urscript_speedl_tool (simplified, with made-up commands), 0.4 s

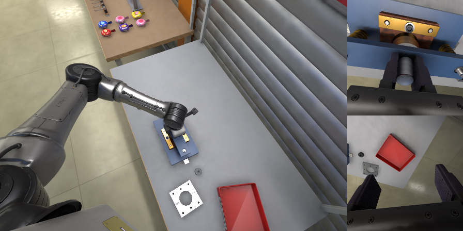R 437 373 -43, 0 100 0, 84 0 -54, 94. L 7 682 226, 0 100 0, 41 0 -91, 25. Base. Head 33 66. Camera 799, 0 91 41, 100 0 0

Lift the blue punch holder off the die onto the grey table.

right: speedl(in_tool([0.000, 0.000, 0.000, 0.00, 0.00, 0.00]), a=5)
right: rq_move(0)
left: speedl(in_tool([0.001, -0.001, -0.077, 0.00, 0.00, 0.00]), a=5)
left: rq_move(255)
set_base([0.000, 0.000, 0.000])
set_head([0.00, 0.00])
